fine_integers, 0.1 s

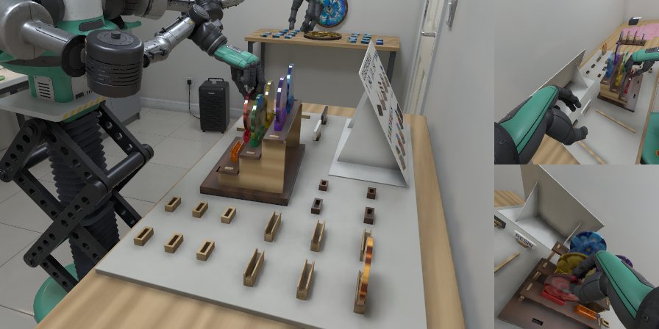R 455 109 192, 20 1 -98, 98 3 20, 3, tips 14 35 124, 23 52 126, 6 54 124, -10 43 56, -22 42 51. L 501 429 315, -22 -31 -92, -82 57 0, 40, tips 15 -19 125, 23 -74 125, 6 -74 125, -10 -40 66, -22 -39 59. Base. Camera 751 -827 501, -28 84 -46, 95 31 1
45453,10894,19213,20856,21473,2248,304,1390,3496,12419,2258,5246,12573,616,5354,12445,-994,4331,5574,-2188,4214,5059,50066,42939,31499,12902,-24637,2550,3997,1482,-1903,12463,2336,-7379,12543,623,-7421,12526,-975,-4048,6607,-2167,-3891,5926,0,0,0

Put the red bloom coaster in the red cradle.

45441,10798,18777,20860,21473,2242,0,1689,5484,11724,2145,4233,12102,554,4594,12055,-1006,4355,5562,-2151,4215,5050,50074,42917,31503,12902,-24637,2549,4021,1470,-1877,12460,2334,-7384,12541,621,-7425,12522,-976,-4055,6569,-2150,-3892,5930,8,-15,-3
